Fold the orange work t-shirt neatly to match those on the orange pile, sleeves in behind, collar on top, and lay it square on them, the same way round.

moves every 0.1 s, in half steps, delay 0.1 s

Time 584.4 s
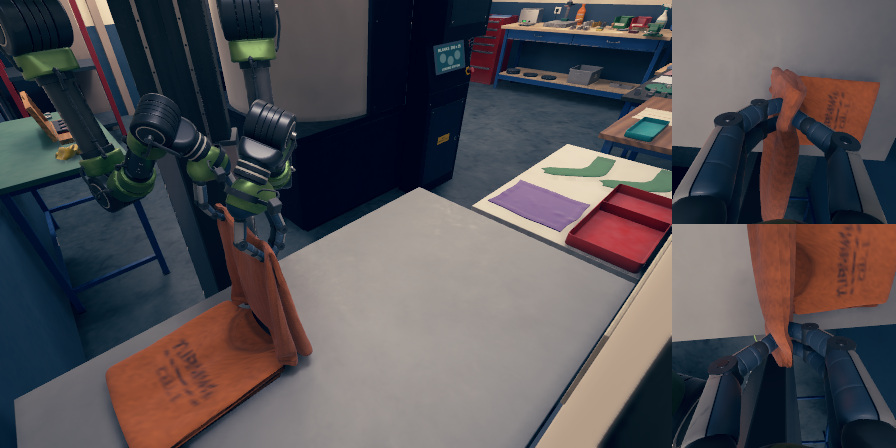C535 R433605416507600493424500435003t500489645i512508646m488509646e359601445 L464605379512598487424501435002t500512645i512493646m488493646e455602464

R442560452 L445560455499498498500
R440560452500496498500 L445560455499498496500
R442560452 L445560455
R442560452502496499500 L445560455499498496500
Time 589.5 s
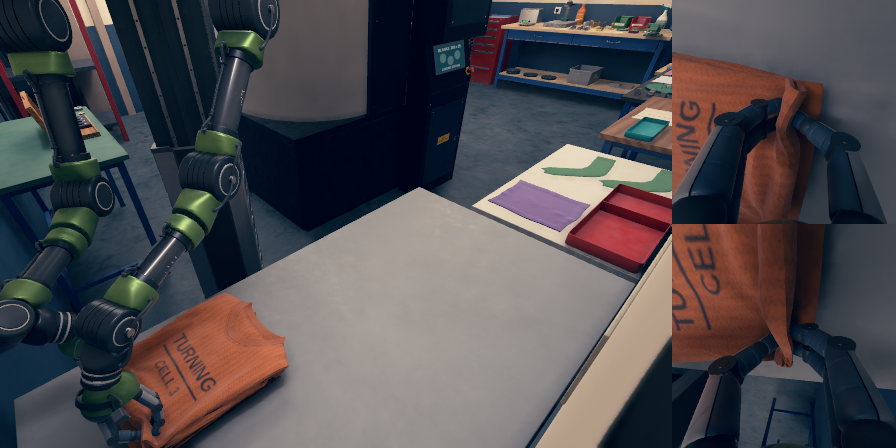C535 R373669363515599505429515431003t500488645i512508645m488509646e345601433 L407669328531595492429518432002t500512644i512493646m488493647e431583422

hold
R500500500500500500500
hold
hold
hold
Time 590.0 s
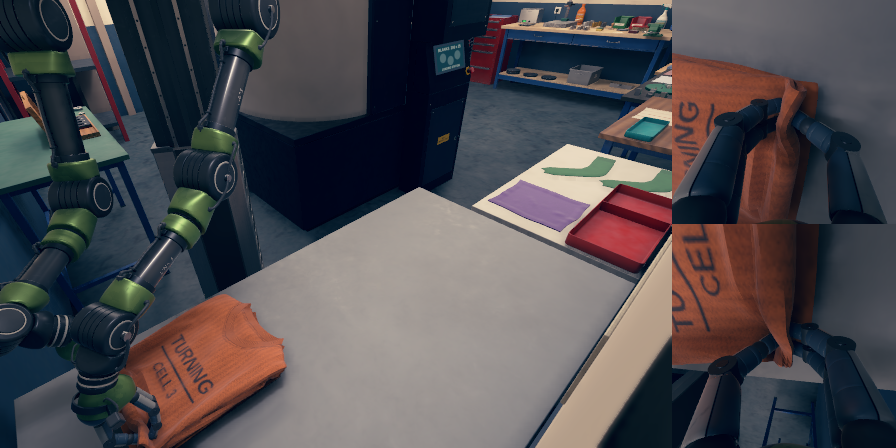C535 R373670362515599506428515432003t500488645i512508646m488509646e345600432 L406670328531595492428518433002t500512644i512493646m488493647e430581419

hold
R498500500t500524486i500483491m500482491 L496500499t500476487i500518491m500519490
R494502499t500501497i500505499m500504499 L493500496500498500500t500499498i500496499m500496499
R493500496t500473501i500528502m500528501 L491498494t500527502i500469502m500470501
R491498496t500464502i500535502m500531502 L491496494t500535501i500462500m500463500
R491496494t500465501i500534500m500533500 L493496496500500502500t500535500i500465499m500462498
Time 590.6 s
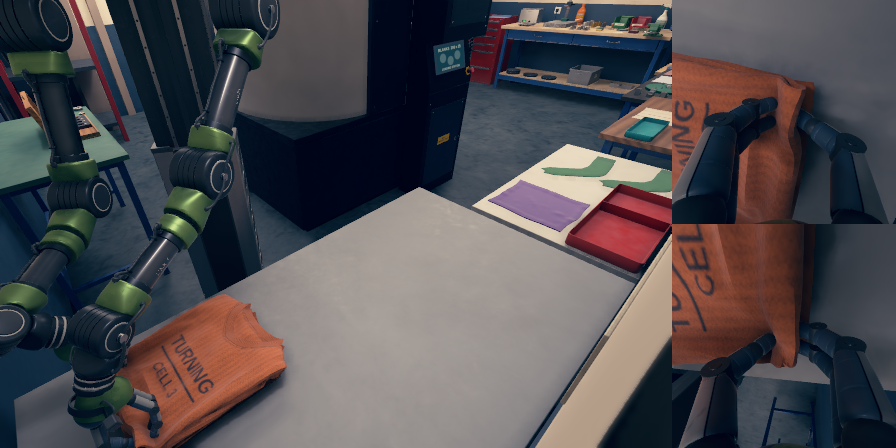C535 R372670362515599506428515432031t500475645i512523647m488524647e345600431 L405670327531595492429518432031t500525646i512477648m488477648e429579417

R493496496498500501500t500483499i500519499m500519499 L493494496t500517499i500482498m500478498
R493494496i500508499m500509499 L493492496497500503500i500494499m500493499
R493492496 L495492497t500501500i500499500m500501500
R493490496497500503500t500501500 L495492497497500503500t500499500
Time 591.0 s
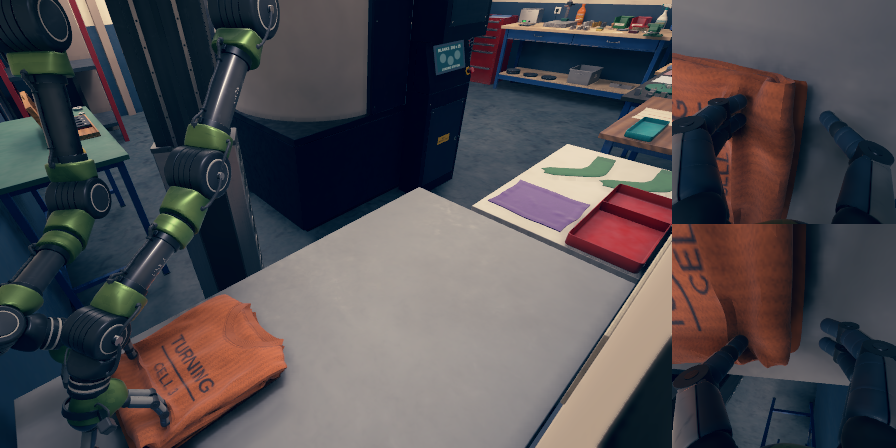C535 R370670361515599505428515432079t500451645i512547647m488547647e345600431 L403669325530595492428517432081t500549645i512452646m488450646e428577416

R491490494495500503500 L493490496497500505500
R491488494493500502500 L493486494495500505500
R491486494493500502500 L493484496495500505500
R493480496493502502500 L493480496494500507500
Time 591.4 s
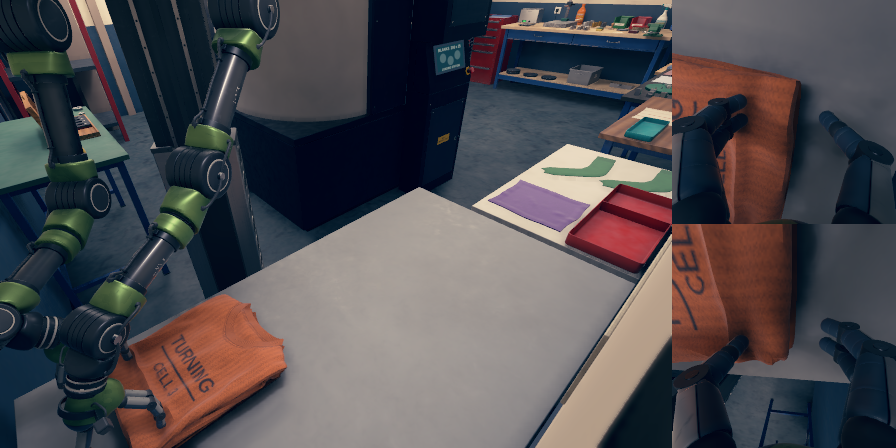C535 R369668359514599503428512431079t500451645i512548647m488547647e344600431 L402668324528595490428514432079t500549645i512452646m488452646e428577416

R493476496491502504500 L493476496494500507500
R492470498491504502500 L493468496494500509500
R493464496489506501500 L495462497494500509500
R496454499488510499500 L498452500494500509500
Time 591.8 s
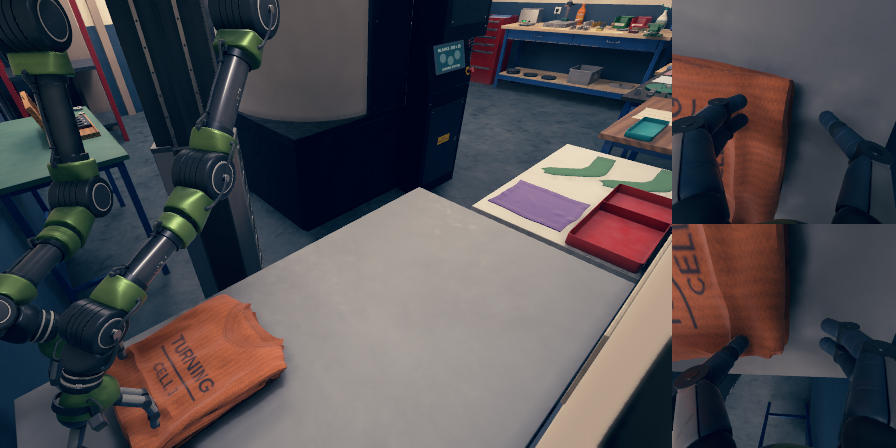C535 R367664358512599498427508432079t500452645i512548647m488547647e344601433 L400664323524596487428509431079t500549645i512452646m488452646e429580419

R500444502486512497500 L500444502494500507500
R504432507485514494500 L505432505495500505500
R508422510484516492500 L510422511495500505500
R515416516484518490500 L517414515495500505500
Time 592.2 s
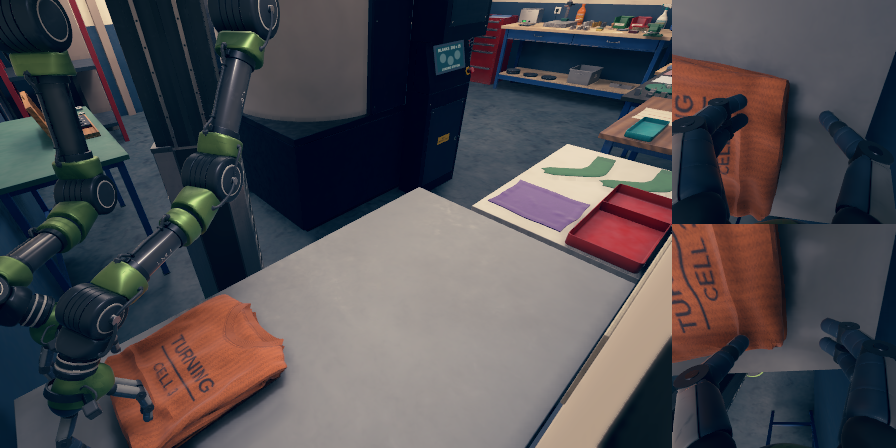C535 R367655358514599490423504437079t500452645i512548647m488547647e344602438 L400655323521596484427504431079t500549645i512452646m488452646e431584423

R519412521484518488500 L522412520497500505500
R527412525486518490500 L527412523497500505500
R528420528490516491500 L531418526497500505500
R523444522 L524442520
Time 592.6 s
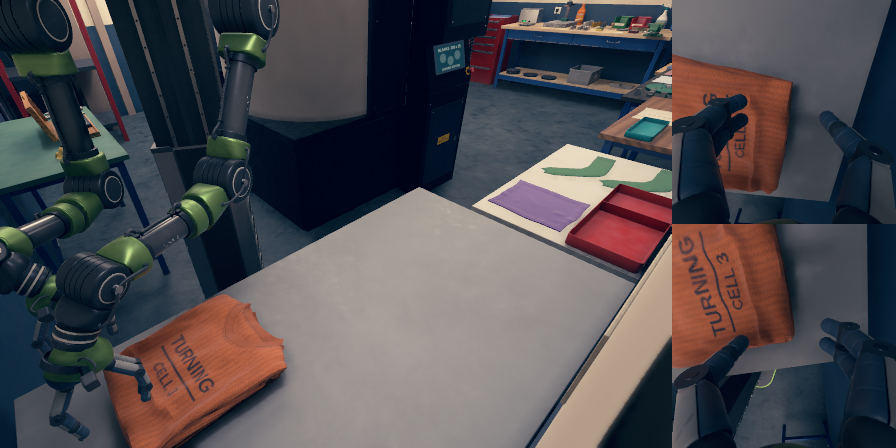C535 R370642361518596480417504444079t500452645i512548647m488547647e343603446 L403642326518597481427500431079t500549645i512452646m488452646e435589429

R515468514497506497500
R507488506
hold
hold
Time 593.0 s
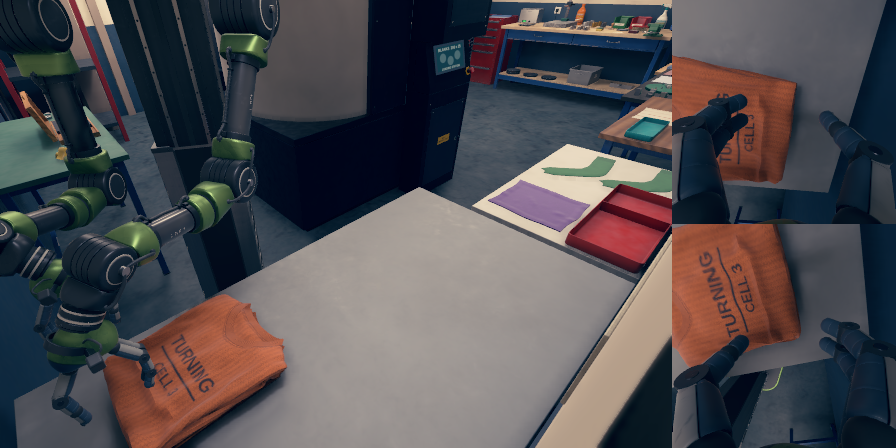C535 R373636363519596477415504447079t500452645i512548647m488547647e343603450 L405636327517597480427498431079t500549645i512452646m488452646e437591432

L501498502
R504492509500502500500t500492500i500508500m500508500 L509492513500498500500t500508500i500492500m500492500
R512484519500506498500t500483500i500516500m500517500 L525482531500496502500t500517500i500484500m500484500
R517476529501508496500t500477500i500518500m500518500 L540474547500492502500t500522500i500482501m500480501
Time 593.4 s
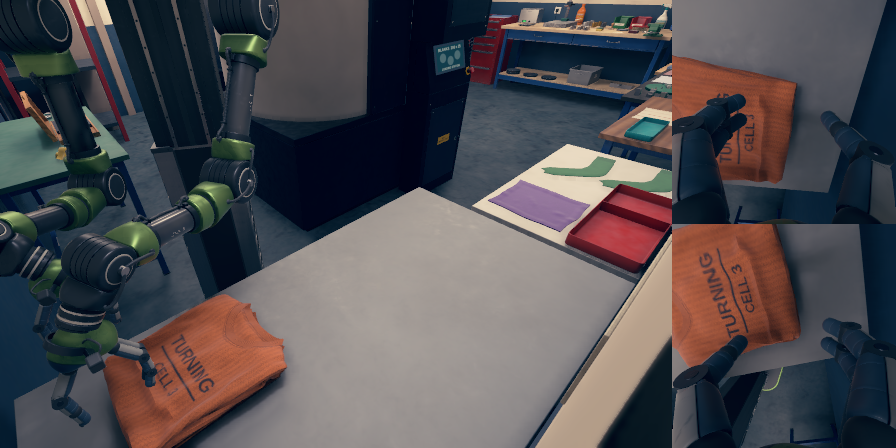C535 R373636363519596477415504448088t500447645i512552647m488552647e343603450 L406636328517597480428499431088t500553646i512448647m488448646e437591432

R522470536499510496500t500481500i500517500m500517500 L548468557498490501500t500517500i500483500m500481500
R523468539499510496500i500512500m500512500 L551466560498490501500t500511500i500488500m500489500
R524466537499512496500 L549464560500490502500
R524468537501512494500i500502500m500502500 L549464560500490502500i500498500
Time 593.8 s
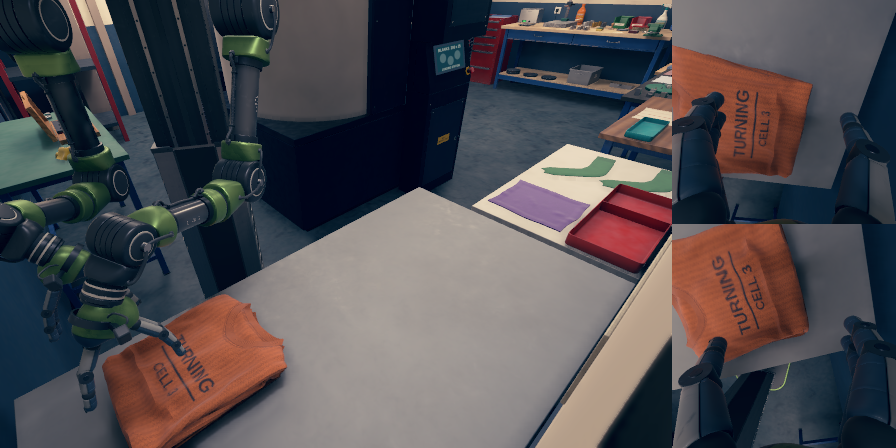C535 R376631369520595476412506453126t500425645i512574647m488574647e343603457 L414630338516597480432497427126t500575646i512426647m488426647e441596442

R522468536501512494500 L549466560500490502500
R522468536501512494500 L549466560500490502500
R522468536501510496500 L549466560500490502500
R524468537499510496500 L548464562500490502500
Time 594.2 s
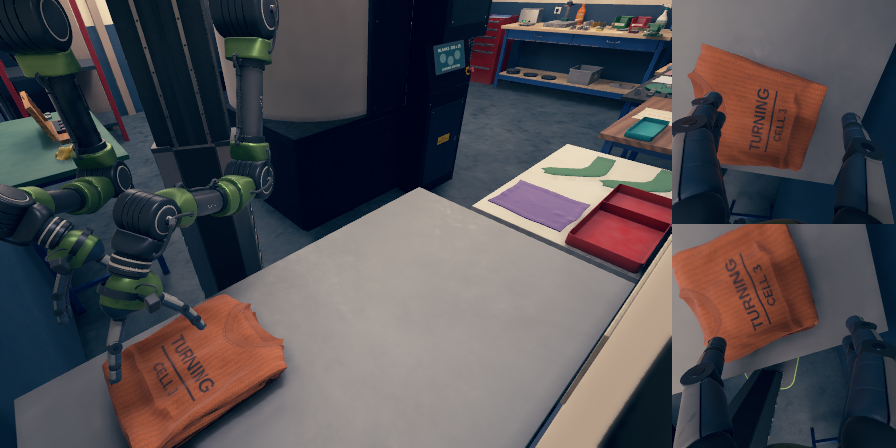C535 R379626373521595476409509459126t500425646i512574647m488574647e343603460 L421626346516597481435495424126t500576646i512426647m488426647e444599448

R523468539499510496500 L550466562500490502500
R523466539500512494500 L551466560500490502500
R521466538501512494500 L549466560500490502500
R519472532501510494500 L541470549500492502500
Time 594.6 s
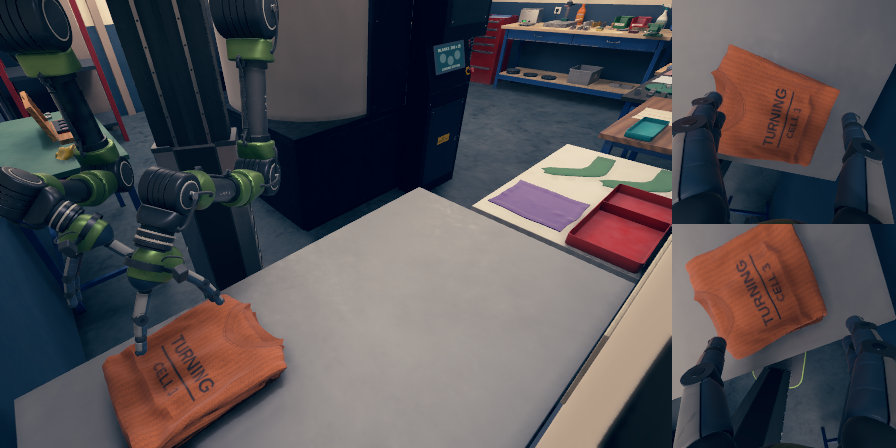C535 R383621379521594474407511464126t500425646i512574647m488574647e341603466 L428620355516597481439494421126t500576646i512426647m488426647e447601456

L525480533
R506492510
hold
hold
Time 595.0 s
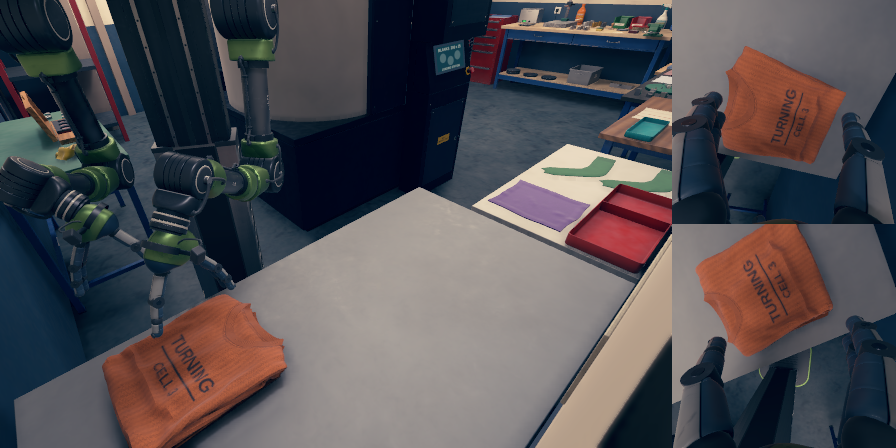C535 R385619382522594474406513468126t500425646i512574647m488574647e340602469 L433617360515597481442493419126t500576646i512426647m488426647e449602461

hold
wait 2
R499498504 L500498506
hold
R499500504
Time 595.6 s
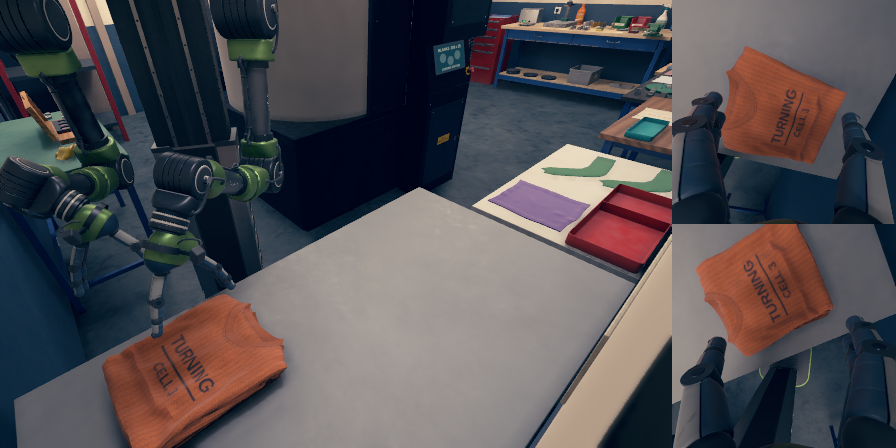C535 R385618382522594474406513468126t500425646i512574647m488574647e340602469 L433617360516597481442493419126t500576646i512426647m488426647e449602461

hold
hold
hold
hold
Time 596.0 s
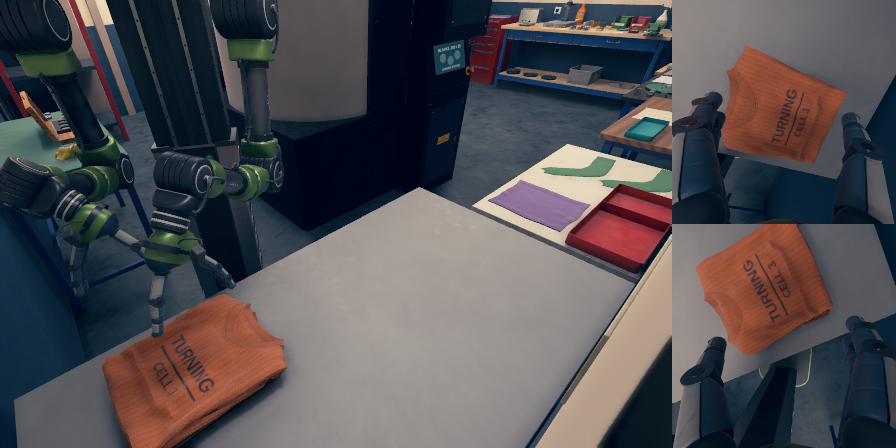C535 R385619382522594474406513468126t500425646i512574647m488574647e340602469 L433617361516597481442494419126t500576646i512426647m488426647e449602462

hold
hold
hold
hold
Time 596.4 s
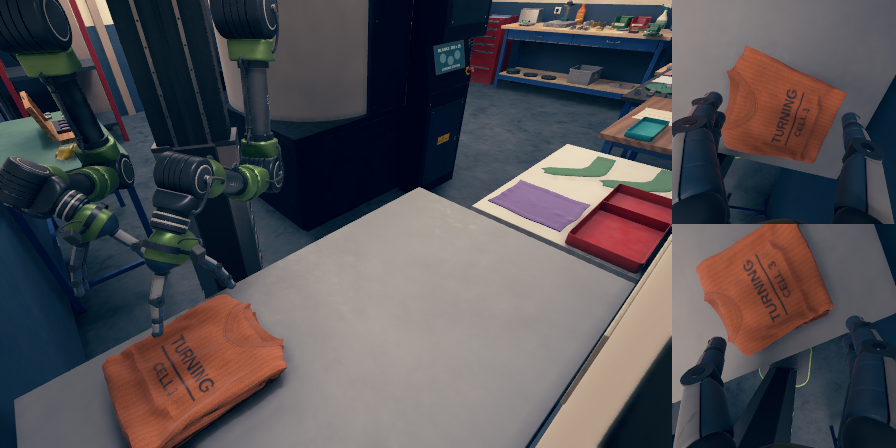C535 R385619382522594474406513468126t500425646i512574647m488574647e340602469 L433617361516597481442494419126t500576646i512426647m488426647e449602462

done
